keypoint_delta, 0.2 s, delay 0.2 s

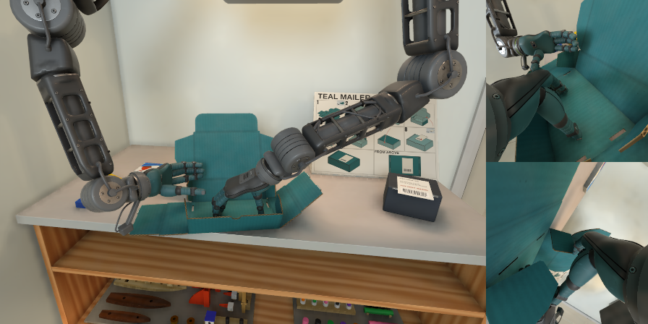R -103 302 631, 98 7 18, -19 7 98, 96, tips 15 -12 123, 17 105 124, 4 106 125, -12 107 121. L -1 367 609, -2 97 23, 100 2 -2, 90, tips 15 7 124, 21 -96 127, 4 -100 126, -13 -101 122. Base. Camera 387, 1 36 93, 100 -2 0

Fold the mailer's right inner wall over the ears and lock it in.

R507507469500494499501499499t500501500i505501500m500499500r500500500 L500512501517494502508505503t500500500i500496499m497497501r500500500 B500500500
